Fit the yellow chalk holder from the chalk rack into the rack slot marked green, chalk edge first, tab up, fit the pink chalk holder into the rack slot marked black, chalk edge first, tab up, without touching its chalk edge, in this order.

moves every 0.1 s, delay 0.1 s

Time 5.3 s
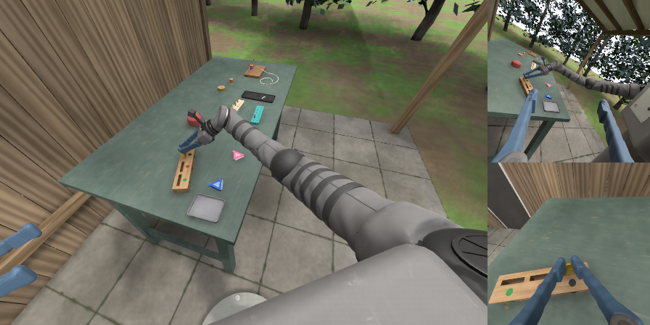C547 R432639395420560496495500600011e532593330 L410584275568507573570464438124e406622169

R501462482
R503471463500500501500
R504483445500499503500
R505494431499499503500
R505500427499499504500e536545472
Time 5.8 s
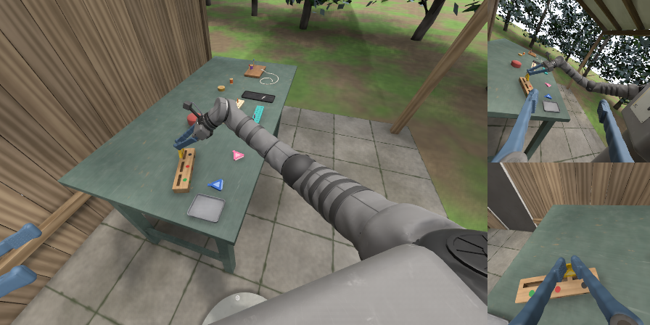C547 R432627386420560497495499600011e542600329 L410584275568507573570464438124e406622169

R504507433e528540471
R504514445
R502517464
R501516481499499501500
R500512493
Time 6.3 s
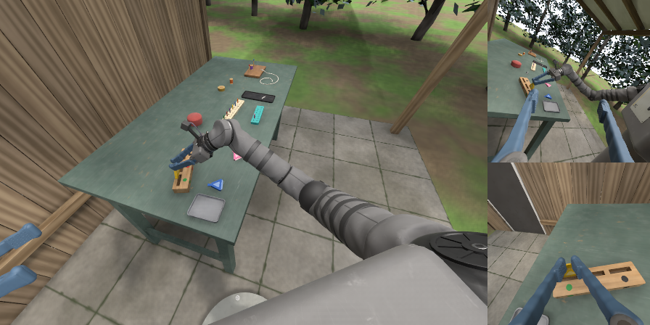C547 R434630361418557496495499600011e554615318 L410584275568507573570464438124e406622169

R500508498
R500505500
hold
hold
hold
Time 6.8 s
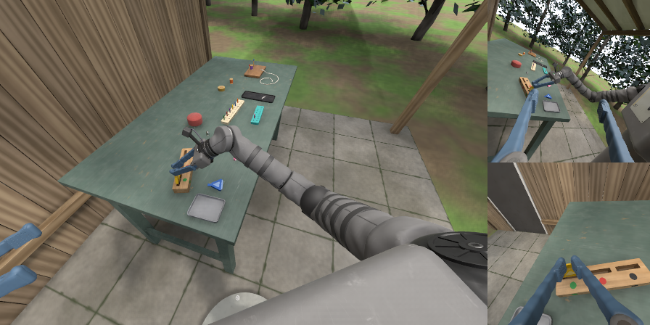C547 R434633359418557495495500600011e555617317 L410584275568507573570464438124e406622169

hold
R500501500
R500502500
R500504500
R500505500
R500507500
R500507500
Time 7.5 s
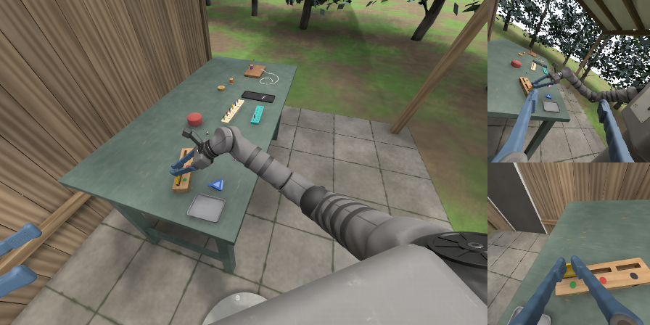C547 R434634359418557495494500600011e555617316 L410584275568507573570464438124e406622169

R500508500
R500508500
R500508500
R500508501
R500507500
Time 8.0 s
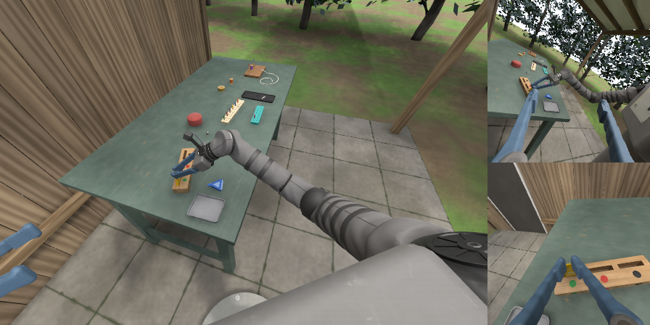C547 R434637359418557495494500600011e555618315 L410584275568507573570464438124e406622169

R500507500
R500505500
hold
hold
hold
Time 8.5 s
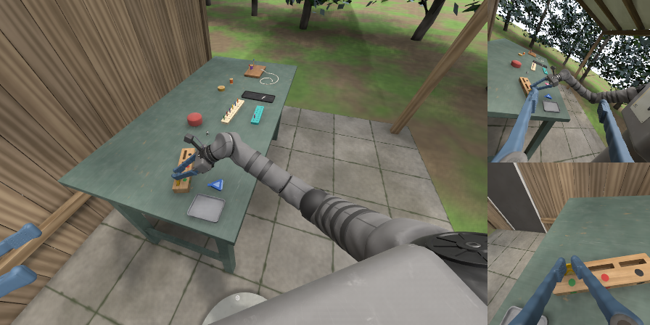C547 R434640359418557495494500600011e555619315 L410584275568507573570464438124e406622169

hold
R501501500500500500519
hold
hold
R500501500
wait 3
